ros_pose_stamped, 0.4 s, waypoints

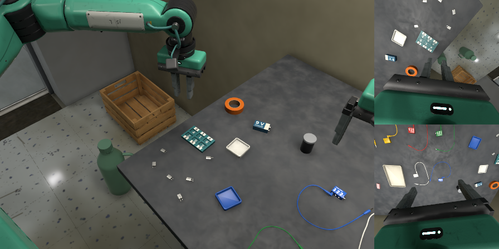R 591 -363 1074, 0 0 -100, 0 100 0, 110. L 627 84 953, -5 -3 -100, -30 95 -1, 25. Camera 165 -330 1497, 51 45 -73, 62 -78 -5
right_pose: {position: {x: 0.5912, y: -0.3629, z: 1.0737}, orientation: {x: 0.000, y: -1.000, z: -0.001, w: 0.001}}
right_gripper: {position: 0.1100}
left_pose: {position: {x: 0.6267, y: 0.0837, z: 0.9531}, orientation: {x: 0.150, y: -0.988, z: 0.009, w: 0.028}}
left_gripper: {position: 0.0249}

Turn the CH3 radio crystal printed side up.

right_pose: {position: {x: 0.5910, y: -0.3626, z: 1.0738}, orientation: {x: 0.000, y: -1.000, z: 0.000, w: 0.001}}
left_pose: {position: {x: 0.5976, y: 0.0738, z: 0.8671}, orientation: {x: 0.272, y: -0.961, z: 0.017, w: 0.054}}
